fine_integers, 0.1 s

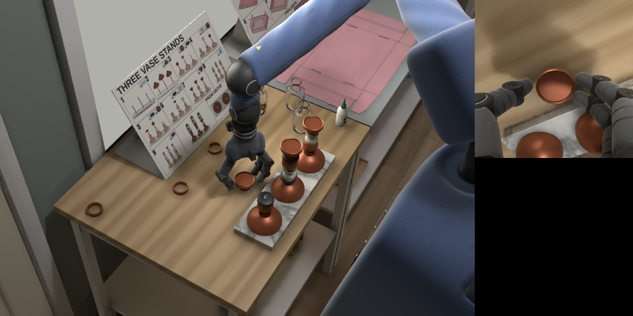R 670 -123 37, 0 0 -100, -22 -97 1, 61, tips 0 -43 176, 15 41 178, -15 41 178. Base. Camera -178 660 1399, 50 -45 -74, -66 -75 1
66962,-12259,3730,31166,-3529,-56,6105,0,-4258,17621,1517,4094,17800,-1517,4100,17823,0,0,0

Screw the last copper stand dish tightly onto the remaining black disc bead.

66954,-12243,3756,31167,-3530,-51,5122,0,-3758,17621,1517,3594,17800,-1517,3600,17823,-2,0,1
